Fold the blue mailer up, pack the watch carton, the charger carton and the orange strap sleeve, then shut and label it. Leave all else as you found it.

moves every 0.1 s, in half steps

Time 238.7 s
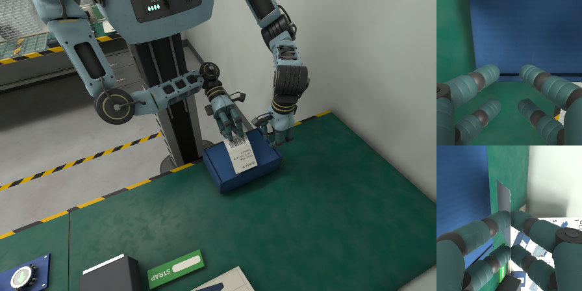C552 R506628357536546419520411458000t519495630i519507631m481507630r481495630e425592356 L536633355500600500459500591017t519516631i519484631m481484631r481516631e546585432

R476580544538500516500 L356524440
R484576530536500514500 L354528442
R490560518528500512500e492504506 L378534454
L420544474
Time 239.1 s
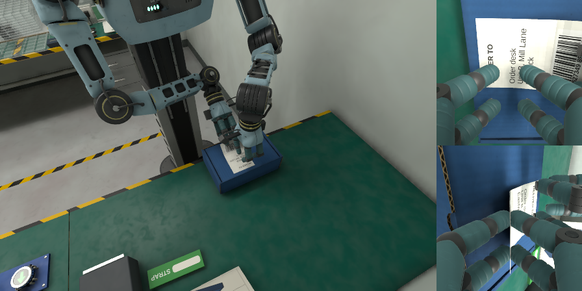C552 R504640362532562429526422443000t519495630i519507631m481507630r481495630e423594360 L514638346500600501459499591017t519516631i519484631m481484631r481516631e534587421

R496512506t500505498i500491496m500492496r500506497 L462546490
R498494504t500500499i500499500m500499500r500500499 L488542500
R500490502t500498500i500502500m500502500r500498500 L496530502
Rt500496500i500504500m500505500r500496500 L498518502
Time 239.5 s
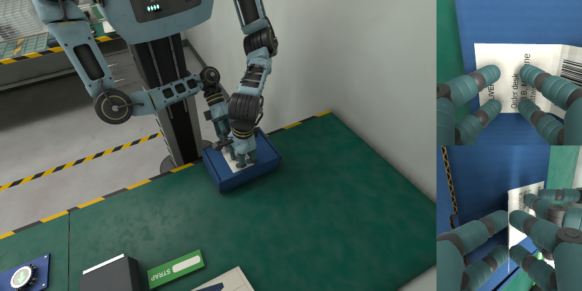C552 R504641362531564430527423441000t519493631i519508631m481507630r481492631e423594360 L512643345500600500459500591016t519517631i519485630m481485630r481517631e530588419

Rt500492500i500509500m500509500r500492500
Rt500491500i500507500m500507501r500491500 Lm500498501
Rt500492500r500492500
Rt500495500i500502500r500495500 Li500498501m500497501
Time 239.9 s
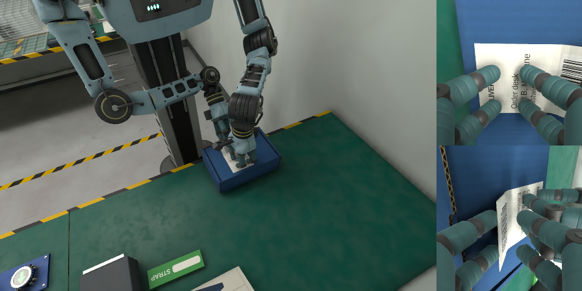C552 R504640362531564430526423442016t519483631i519515631m481515631r481483631e423594360 L512643345500600499459501591016t519516631i519485630m481485630r481517631e530588419

Rt500497499 Li500498502
Lm500497502
R498496504500496500500t500498499i500503500m500503500r500498499
R498494504500484500500 Li500497502m500496502
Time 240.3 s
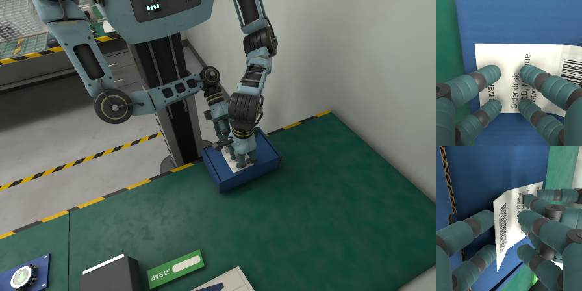C552 R504640362532564430527423442020t518480631i519516631m481516631r481480631e423594360 L512643345500600499459501591016t519517631i519485630m481485630r481517631e530588419

R496492506500468500500
R494492510500456500500i500498499m500498499r500500499
R490494516502454500500t500504498i500491497m500491497r500508498 Lm500495502r500499500
R488496520502462500500t500508498i500485495m500485495r500515496 Li500496502
